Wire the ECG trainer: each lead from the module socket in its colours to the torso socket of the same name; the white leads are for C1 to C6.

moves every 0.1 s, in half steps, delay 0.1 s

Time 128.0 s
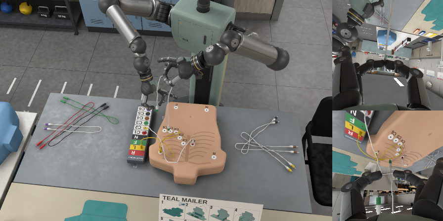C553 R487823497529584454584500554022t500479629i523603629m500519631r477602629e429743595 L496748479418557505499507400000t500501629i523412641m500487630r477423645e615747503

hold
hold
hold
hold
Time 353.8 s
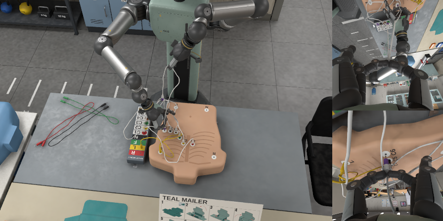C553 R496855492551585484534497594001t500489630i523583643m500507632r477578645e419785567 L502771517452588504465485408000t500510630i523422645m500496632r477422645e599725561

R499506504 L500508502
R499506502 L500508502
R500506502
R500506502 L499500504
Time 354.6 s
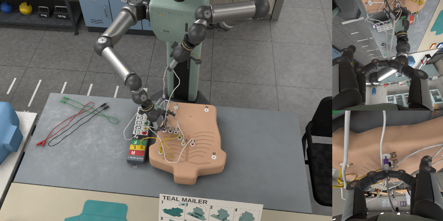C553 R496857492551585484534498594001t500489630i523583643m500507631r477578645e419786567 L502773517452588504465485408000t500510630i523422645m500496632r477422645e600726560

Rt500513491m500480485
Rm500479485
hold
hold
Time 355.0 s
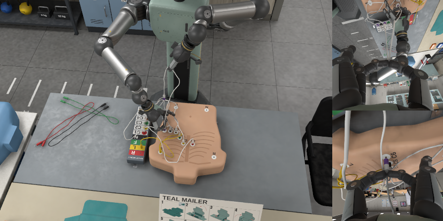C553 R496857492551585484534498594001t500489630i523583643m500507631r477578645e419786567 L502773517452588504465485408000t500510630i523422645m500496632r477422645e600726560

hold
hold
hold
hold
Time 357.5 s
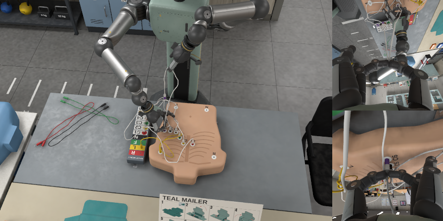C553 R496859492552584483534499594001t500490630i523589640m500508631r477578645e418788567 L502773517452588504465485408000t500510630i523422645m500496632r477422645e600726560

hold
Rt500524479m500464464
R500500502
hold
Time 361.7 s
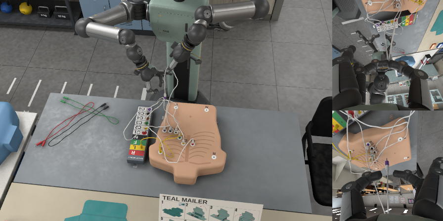C553 R492821522548584475546500589022t500479629i523600631m500519631r477603629e398771583 L502773517452588504465485408000t500510630i523422645m500496632r477422645e600726560

R534512489
R523506492
R513502495t500502500i500502498m500498500
Rt500505500m500495500
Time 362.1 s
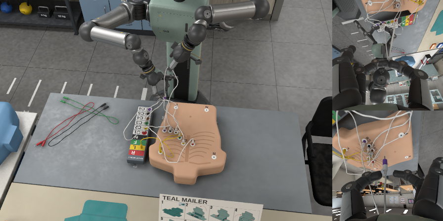C553 R497823520548584475546500589022t500479629i523600631m500519631r477603629e403772579 L502773517452588504465485408000t500510630i523422645m500496632r477422645e600726560

Rt500505500
Rt500505500m500495500
Rm500495500
Rt500503500m500495500
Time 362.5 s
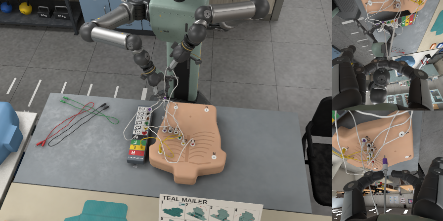C553 R498823519549584475546500589012t500484629i523600632m500514631r477603629e403772579 L502773517452588504465485408000t500510630i523422645m500496632r477422645e600726560

Rt500503500m500495500
Rt500504500m500495500
Rt500504500m500495500
Rt500505499m500495500
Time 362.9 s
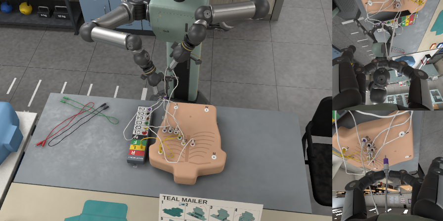C553 R498823519549584475546500589004t500487630i523600632m500508631r477603629e403772579 L502773517452588504465485408000t500510630i523422645m500496632r477422645e600726560

Rt500502498m500496498
Rt500507495i500500499m500488492r500496504
Rt500512492i500497502m500481487r500494505
Rt500514491i500495504m500480485r500494505
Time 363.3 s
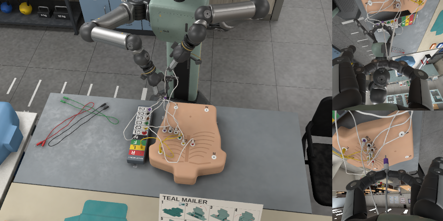C553 R498823519549584475546500589001t500488629i523598633m500507631r477602630e403772579 L502773517452588504465485408000t500510630i523422645m500496632r477422645e600726560

Ri500495504r500494505
Ri500497502r500494505
Ri500497502m500479485r500493505
Rr500493505
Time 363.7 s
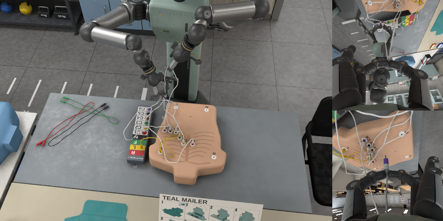C553 R498823519549584475546500589001t500488630i523591639m500507631r477595636e403772579 L502773517452588504465485408000t500510630i523422645m500496632r477422645e600726560

Ri500497502
R497498505500502502500i500497502r500495503 L499500504
R483500515500504502500 L495508505502506501500
R467502527502510500500 L490516509505512503500
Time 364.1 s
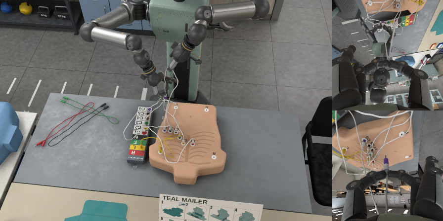C553 R497823520548584475547500588001t500488630i523588641m500507631r477588641e402772580 L502774517452588504464485408000t500510630i523422645m500496632r477422645e600727559

R451508537502520500500r500497502 L481530513507514504500
R441516544502530500500 L474544519510518506500
R437534547502540500500 L470560522510520506500
R438556548502546501500e458522546 L467574523510520506500
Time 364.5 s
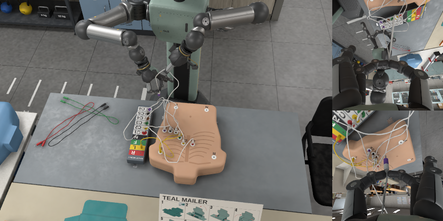C553 R486826527543584467562499578001t500488630i523587641m500507632r477585643e391776589 L498782520450585516453489412000t500510630i523422645m500496632r477422645e598732553

R449578542502540501500r500501499e466530537 L468590520510520506500
R458592531502530501500 L474602519510518506500
R472598521502516501500 L481604513507514504500
R483596515500506500500r500498501 L486598510505512505500
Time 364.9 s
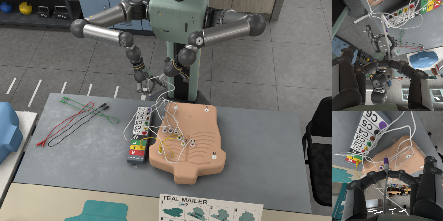C553 R475844535532585459581498559001t500488630i523587641m500507632r477585642e385784596 L491802525451582529442494419000t500510630i523422645m500496632r477422645e595743544

R490588511500502500500 L490588511505510503500
R494570508 L494570510502506501500e487530481
R497550505 L497550505500504502500e491520488
R501536504 L499534504500504502500
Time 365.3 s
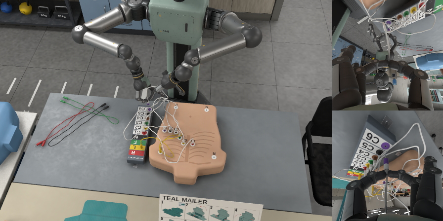C553 R472864536531585459582498557001t500488630i523587641m500507632r477583643e384794599 L488821526451580535436495423000t500510630i523422645m500496632r477422645e593751540

R502520501 L502518501
hold
hold
L500498502
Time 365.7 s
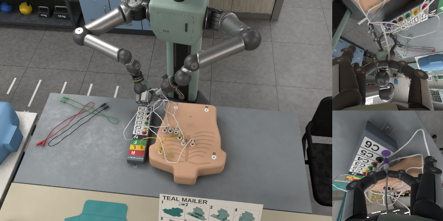C553 R472866536531585459582498557001t500488630i523587641m500507632r477583643e384796599 L488824526451580536436495424000t500510630i523422645m500496632r477422645e593752539

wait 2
R502500501 L501500504
R503502503 L501506504
R503506503 L502510501
R502506501 L502510501
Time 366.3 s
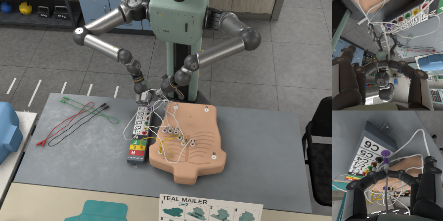C553 R473867536531585459582498557001t500488630i523587641m500507632r477583643e384797599 L488825526451580536436495424000t500510629i523422645m500496632r477422645e593753539

R502506501 L500508502
R500506502 L500508502
R500506502 L500508502
R500506502 L500506502
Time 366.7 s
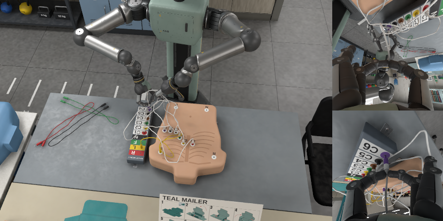C553 R473869536531585459582498557001t500488630i523587641m500507632r477583643e384798599 L488827526451580536436495424000t500510629i523422645m500496632r477422645e593754538

R500506502
L502500501
L502500501
hold
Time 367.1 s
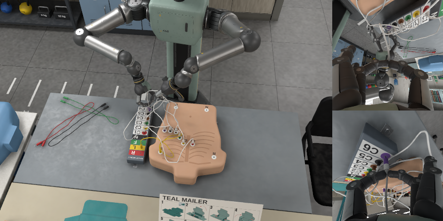C553 R473869536531585458582498557001t500488630i523587641m500507631r477583643e384798599 L488828526451580536436495424000t500510630i523422645m500496632r477422645e593754538

hold
R500506502t500519485i500501499m500471475
R500510502t500524480m500466466
R500512502i500499500m500465465r500499500
R500516502t500524479i500497502
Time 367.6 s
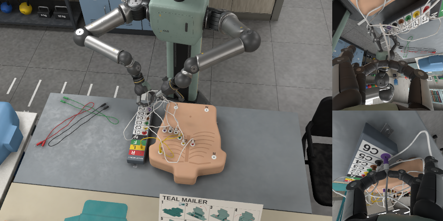C553 R473870536531585458582498557001t500489630i523587641m500507631r477582644e384799599 L488828526451580536436495424000t500510630i523422645m500496632r477422645e593754538

R500514502i500496502m500465464r500499500
R501518504i500496502r500497501
R499522504
R499524502i500497501r500497501
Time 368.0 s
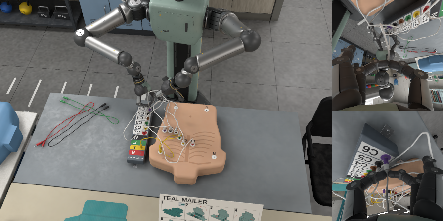C553 R473871536532585458582498557001t500489629i523583643m500508631r477580644e384799600 L489828526451580536436495424000t500510629i523422645m500496632r477422645e593754538

R499528502
R501524504i500497501m500464465e503504497
R501528504t500524480i500497501e503506497
R501534504e504516499
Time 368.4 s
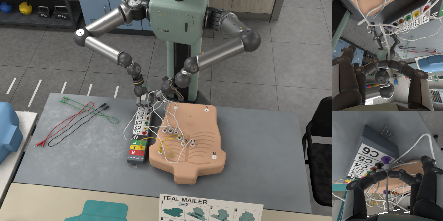C553 R473872536531585457582498557001t500489629i523579644m500508631r477578645e384799600 L488828526451580536436495424000t500510630i523422645m500496632r477422645e592754538

R501538504
R500500500500500500500
hold
hold
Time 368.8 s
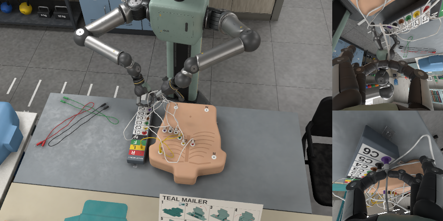C553 R473872536531585458582498557001t500489630i523578645m500508631r477578645e384799600 L488828526451580536436495424000t500510630i523422645m500496632r477422645e592754538

hold
hold
hold
R500498502
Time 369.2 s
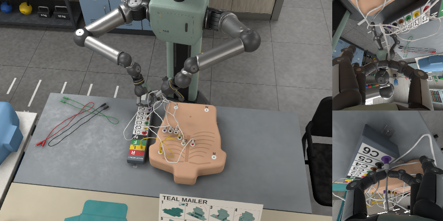C553 R473872536532585457582498557001t500489630i523578645m500507631r477578645e384799600 L488828526451580536436495424000t500510630i523422645m500496632r477422645e593754538

hold
R502500500
hold
R500498502
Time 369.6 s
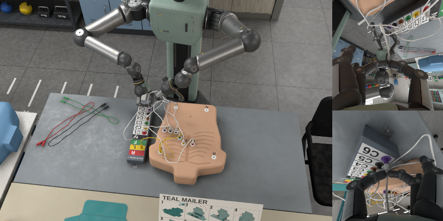C553 R473872536532585457582498557001t500489630i523578645m500507632r477578645e384799600 L488828526451580536436495424000t500510630i523422645m500496632r477422645e593754538

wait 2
Rt500525478m500464463
hold
Rt500522482i500503499m500467469r500503499
Rt500512491i500511494m500482485r500513493
Rt500499498i500518489m500501496r500516491
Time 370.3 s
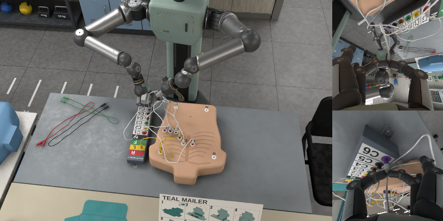C553 R473871536532585457582498557001t500489630i523583642m500507632r477584642e384799600 L488828526451580536436495424000t500510630i523422645m500496632r477422645e593754538

Rt500495500i500516490m500507499r500518489
Rt500494499i500513491m500509499r500515489
Rt500494499i500508494m500509500r500510492
Rt500497499i500506495m500503500
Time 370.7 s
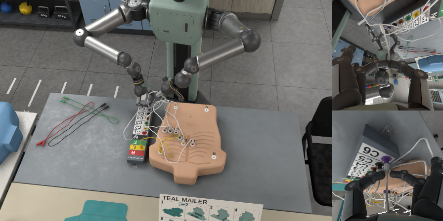C553 R473871536532585457582498557013t500484629i523598633m500515630r477599632e384799600 L488828526451580536436495424000t500510630i523422645m500496632r477422645e593754538

Rt500499500i500505496r500504496
R498488507t500497500m500502500 L504504493498498499500
R493468512t500496501m500504501 L508512482494494493500
R489442515 L513526468491488488500
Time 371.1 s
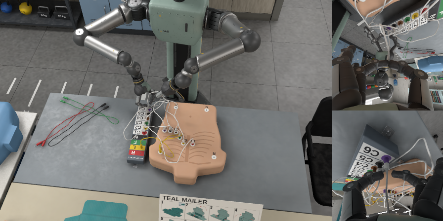C553 R471867537532585457582498557019t500481629i523603629m500518630r477599632e383797601 L489830523453582532438495422000t500510630i523422645m500496632r477422645e592754538

R490422517m500502500 L517542459487482483500
R498408509t500499500 L519560452483478480500
R511396493 L518576448479474474500
R516420490e515448476 L515560459479474474500m500512491
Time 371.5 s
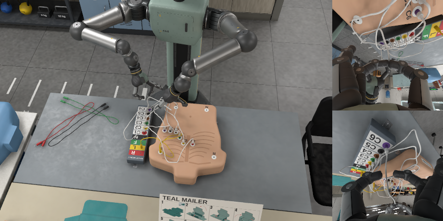C553 R472847538532584457582499557022t500480629i523603629m500519630r477599632e382787601 L493844512464592514451494413000t500510629i523422645m500496632r477422645e586754537

R511464493 L511522477483480480500t500491495m500514490
L504476493489488488500t500490494m500516489
R501498504 L500446502t500493496i500501501m500511492r500501500
L500446502t500498501i500498499m500506498r500498499
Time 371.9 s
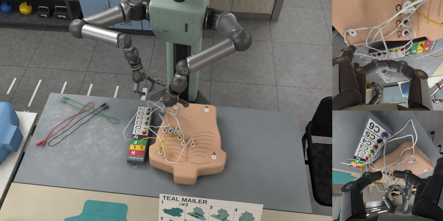C553 R472845537532585457582498557022t500480629i523603629m500519630r477599632e384783599 L494840509470595505458491410000t500510630i523422645m500496632r477422645e583749538

L502468501t500518511i500488494m500482511r500487493
L504488501t500540515i500486492m500454515r500481489e495488505
L504490501t500548513i500482489m500445512r500482489e495490505
L504484501t500539507i500485489r500486490
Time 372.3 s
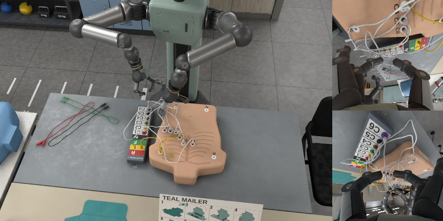C553 R472845537532585457582498557022t500480629i523603629m500519630r477599632e384783599 L494836509470595505458491410057t500537644i523409638m500462647r477406636e583746540

L505480503t500524501m500479499r500491493
L505478503i500493494
L505476503
L504478501
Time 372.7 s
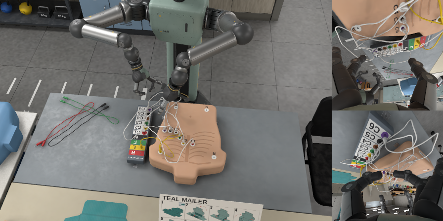C553 R472845537532585457582498557022t500480629i523603629m500519630r477599632e384783599 L495831509470595505458491410102t500561645i523398630m500441646r477398630e584744541

L504480501
L504486501
hold
hold
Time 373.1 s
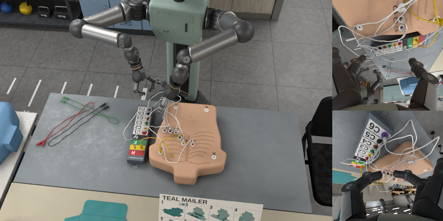C553 R472845537532585457582498557022t500480629i523603629m500519630r477599632e384783599 L496828509470595505458491410102t500561645i523398629m500441646r477398630e584743542

hold
hold
hold
hold
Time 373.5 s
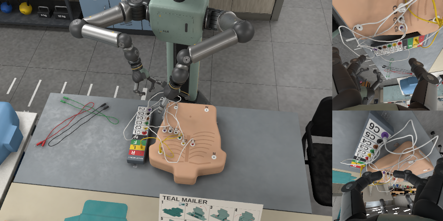C553 R472845537532585457582498557022t500480629i523603629m500519630r477599632e384783599 L496828509470595505458491410102t500561645i523398629m500441646r477398630e584743542

hold
hold
R485500498498494490500t500502500m500498500r500503497 L502494501500498500500t500496500m500503500
R464504495493488481500t500503499i500499501m500497499 L502488501500496500500t500492500m500506500
R437510489488484476500t500501500m500499500 L501480504498494500500t500489500m500509500
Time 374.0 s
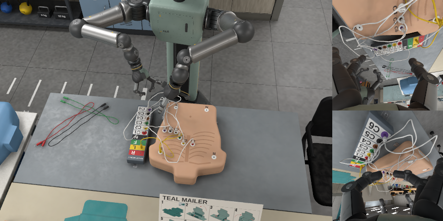C553 R469845536539582457579494561019t500481629i523603629m500518630r477599632e379787608 L496827509470595505459491409097t500558645i523398629m500443646r477398630e584743542

R417512480486480477500t500502499m500497499r500503497 L501474504499492502500t500490500m500511500
R396516472483476482500t500500501m500500501r500504496 L504468501501488504500m500512498
R389520468480476486500 L504466501501488504500t500495500m500512493
R384522463480474495500r500504496 L506468499501488504500t500495499m500512489
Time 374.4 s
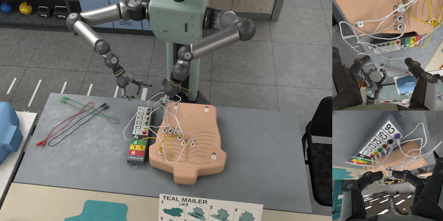C553 R447849530557569456567492574017t500481629i523602629m500517630r477598633e372792629 L496821509467594502466490406074t500549645i523398629m500457644r477398630e587741544

R384522463482474502500 L504470499501486504500t500494496m500511486
R384522463483474508500e504494484 L504472501501486504500t500492493m500510490
R386520464483474515500 L505476503501486504500t500492490m500510494
R388518462485472522500r500504496 L504478501501486504500t500491487m500511498
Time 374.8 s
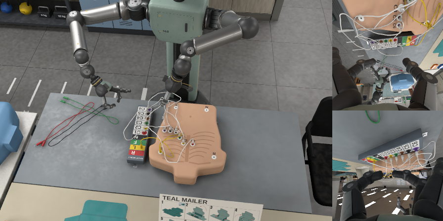C553 R421854522562567459550506586018t500481629i523602629m500517631r477598633e372792627 L496815509465593499477490403052t500541640i523398629m500470631r477398630e590740545

R388520462488472528500 L502480501501486504500t500490489m500507499
R387518460488470534500 L500484502501486504500t500491493m500505500
R389518462489468540500 L500488502500486502500t500493497m500504500
R392518463493466545500r500504496 L500490502499486502500t500494500
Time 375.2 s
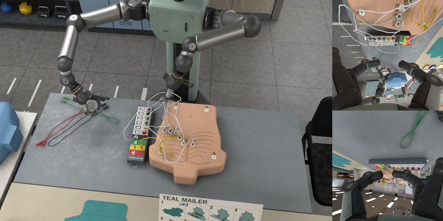C553 R399858514556575465530521593018t500481629i523602629m500517631r477598633e378787611 L496812509463593496486490401035t500531628i523398629m500478630r477398630e592739546

R394516463494464551500e565454387 L500490502499488504500t500495501
R400512463497464554500 L500494502501488504500t500493501
R411508466499464556500 L501498504501490504500t500497500i500500501m500502499
R425508471501464555500r500504496 L499500504501490504500t500495498i500504503m500508496r500502502
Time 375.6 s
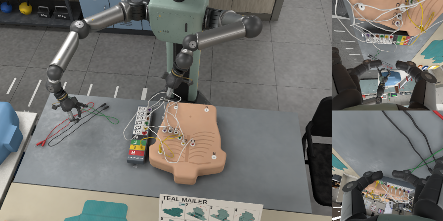C553 R373864505531592476489529595018t500481629i523602629m500517631r477598634e392780588 L496811509461592492497490401026t500524629i523397629m500480630r477398630e594740546

R434508473504466557500 L499500502500490502500t500499500i500500501m500500501r500500499
R442508475506466556500 L499502502500492502500m500501500
R456508480507466554500e550516459 L501502504499494502500t500495498i500499499m500505498r500501501
R469508485507468552500e536520472 L500502502499494502500t500498501i500496497m500498501r500498498
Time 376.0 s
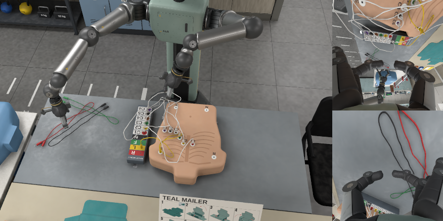C553 R359866500498598483455515588018t500481629i523602629m500517631r477597634e403781577 L495812509460591490504490401021t500522629i523400631m500484629r477401632e594741546

R484508492507474546500r500504497e521514484 Lt500499500
R493506498509480535500e512506489 L500500502r500496496
R500504502506484525500 L501500504500498500500e494498501
R503498503503492514500r500504496e503502495 Lr500497498
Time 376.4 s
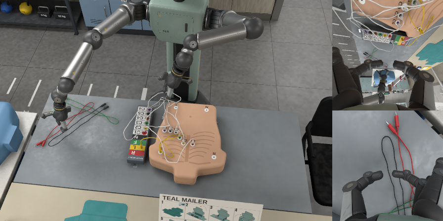C553 R356868498476596485440498580018t500481629i523602629m500517631r477599633e404781576 L495812509460591489505490401021t500521629i523397629m500482630r477401632e594741546

hold
R505502503500500502500r500504497 L502500501r500496496
Lr500498498
hold
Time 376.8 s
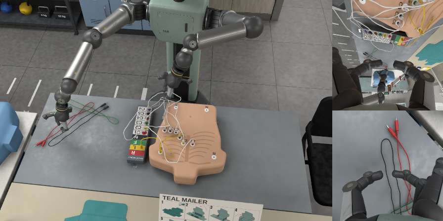C553 R356868498472595485439494579018t500481629i523602629m500517631r477600631e405781576 L495812509460591489506490401022t500521628i523397629m500481631r477398630e594740546

R503496505r500501499
hold
R503508505
R508530506500496500500e503532497
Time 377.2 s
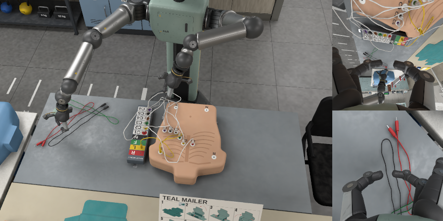C553 R356868498472595485439494579018t500481629i523602629m500517631r477602629e405782576 L495812509460591489506490401022t500521629i523397629m500481631r477398629e594740546

R510552506500494500500
R508564506498494500500
R507566504498494500500
R503558505
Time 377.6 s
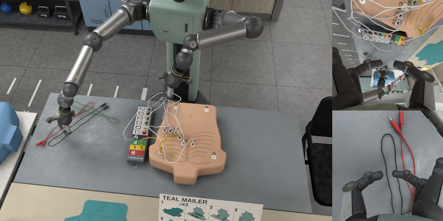C553 R357882498473595484435495576018t500481629i523602629m500517631r477602629e404790577 L495812508460591489506490401022t500521629i523397629m500481631r477398629e594740546

R505544503500498500500
R505528503
R505516503
R503508503
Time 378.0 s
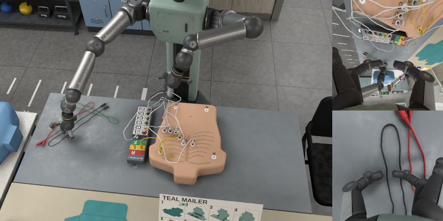C553 R358890498473595484435495576018t500481629i523602629m500517631r477602629e406795575 L495812508460591489506490401022t500521629i523397629m500481631r477398629e594740546

R503504505t500504500m500496500
Rt500505500m500495500
Rm500495500
Rt500504500m500495500
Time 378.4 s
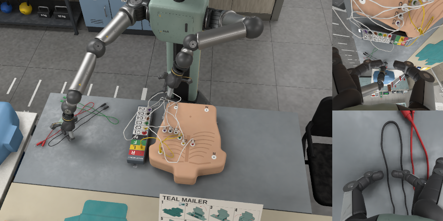C553 R358891498473595483435495576010t500485629i523602629m500513631r477602629e407796575 L495812509460591489506490401022t500521629i523397629m500481631r477398629e594740546

Rt500504500m500495500
Rm500495500
Rt500504500m500495500
Rt500504500m500495500
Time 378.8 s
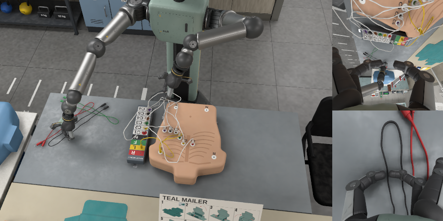C553 R358891498473595483435495576003t500488629i523602629m500508631r477602629e407796575 L495812509460591489506490401022t500521629i523397629m500481631r477398629e594740546

Rt500504500
Rt500505500
Rt500505499m500495499
Rt500505499m500494499
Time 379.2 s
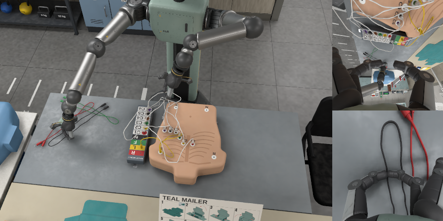C553 R358891498473595483435495576000t500492630i523602629m500506632r477602629e406796575 L495812509460591489506490401022t500521629i523397629m500481631r477398629e594740546

Rt500501499m500496499
Rt500506496i500498502m500490494r500498502
Rt500511492i500494505m500483488r500494505
Rt500509493m500486489r500495504
